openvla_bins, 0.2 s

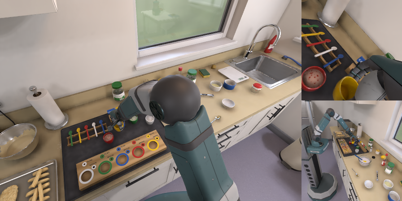R -185 135 805, 0 71 70, -60 -56 57, 49, tips 15 12 124, 24 76 126, 6 77 126. Base. Head -2 44. Camera 752, 0 -71 -70

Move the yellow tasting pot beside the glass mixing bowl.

157 113 144 128 140 140 92 128 128 128 128 128 128 128 128 128 128 128 128 128 128
